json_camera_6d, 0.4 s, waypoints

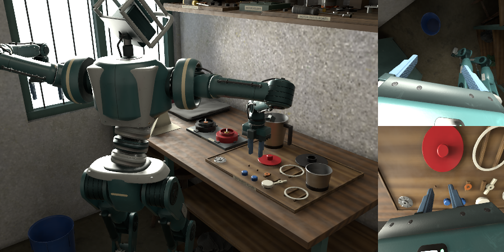R 278 111 1574, 3 93 37, 74 23 -64, 36. L -629 -130 1682, 2 93 37, 100 0 -7, 110. Base. Camera 779, -3 -93 -38
{"right": {"position": [0.278, 0.111, 1.574], "rotation": [0.677, -0.293, 0.676, 0.736, 0.233, -0.636], "gripper": 0.036}, "left": {"position": [-0.629, -0.130, 1.682], "rotation": [0.071, -0.371, 0.926, 0.997, 0.004, -0.075], "gripper": 0.110}, "base": [0.000, 0.000, 0.000]}

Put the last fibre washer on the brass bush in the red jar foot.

{"right": {"position": [0.312, 0.157, 1.514], "rotation": [0.798, -0.247, 0.550, 0.603, 0.286, -0.745], "gripper": 0.036}, "left": {"position": [-0.629, -0.130, 1.683], "rotation": [0.071, -0.371, 0.926, 0.997, 0.004, -0.075], "gripper": 0.110}, "base": [0.000, 0.000, 0.000]}
